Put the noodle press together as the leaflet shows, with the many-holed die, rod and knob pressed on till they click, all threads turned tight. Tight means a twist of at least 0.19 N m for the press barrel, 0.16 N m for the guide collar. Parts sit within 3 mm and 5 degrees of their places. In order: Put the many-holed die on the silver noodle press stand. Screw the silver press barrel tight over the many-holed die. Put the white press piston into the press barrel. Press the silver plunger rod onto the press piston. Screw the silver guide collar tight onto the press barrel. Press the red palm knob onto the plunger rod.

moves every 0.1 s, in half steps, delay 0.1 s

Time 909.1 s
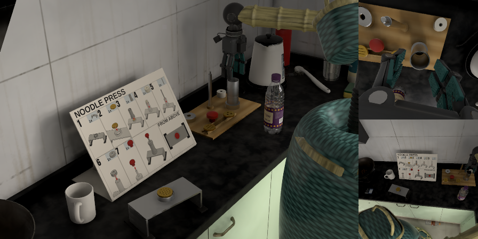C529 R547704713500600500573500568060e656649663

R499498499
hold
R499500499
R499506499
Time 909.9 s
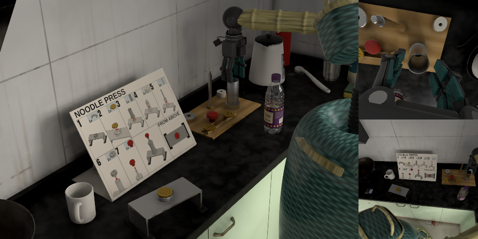C529 R547710713500600500574500568060e656651664

R499540499
R499528499e501518504
R499518499
R500508500
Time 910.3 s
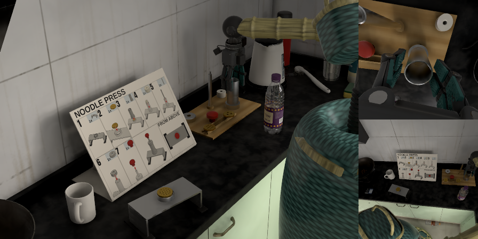C529 R546717713500600500574500568060e656655664

hold
hold
R500500497501500501460
R500500497501500501460
R500498500500500500460
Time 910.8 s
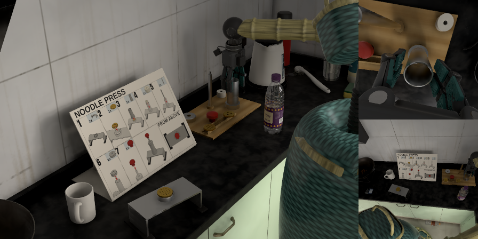C529 R546718713500600500574500568052e657655664

R500498500500500500460
R499498499500500500490
R499498499500500500490
R499498499500500500490
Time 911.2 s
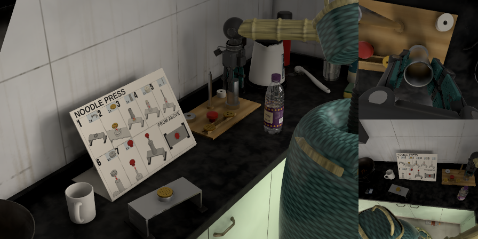C529 R547718713500600500574500568044e656655664

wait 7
R499496499
hold
hold
R500484497
R500470497
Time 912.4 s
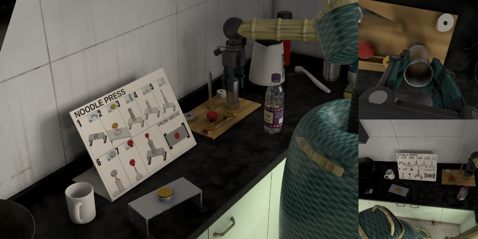C529 R546717713500600500574500568044e656654664

R499448499500498500500
R497432494e497478494
R490430473500492500500e497478494
R481438449500484500500
